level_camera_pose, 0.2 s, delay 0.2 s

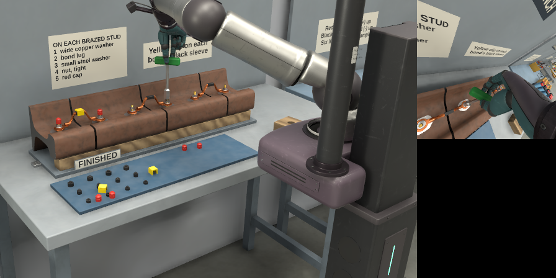R -107 492 1682, 0 100 -1, 18 0 98, 14, tips 15 33 124, 24 61 125, 6 62 125, -10 43 56, -22 42 51. Base. Camera 1539, 2 41 91, 100 -4 0
R473623671500600499518500598014t500500500i500500500m500500500r500500500l500500500 B500500500

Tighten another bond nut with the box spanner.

R473623670501600500435500576000t505531486i498484494m499486493
